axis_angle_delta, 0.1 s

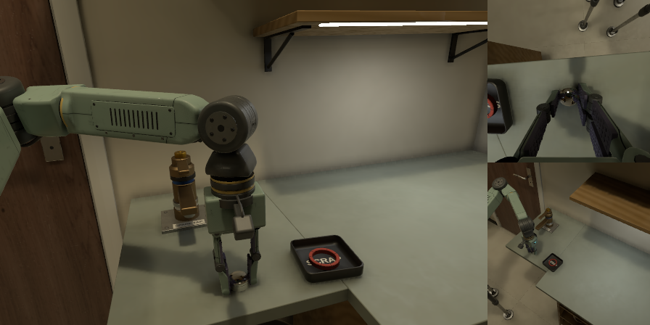R 486 -223 21, 1 0 -100, -16 99 0, 32. Camera 86 -233 339, 95 -1 -31, -3 -100 -4

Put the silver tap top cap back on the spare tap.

position: 0.4 0.2 3.4; rotation: -0.12 -0.06 -0.99 0.3; gripper: 0.0
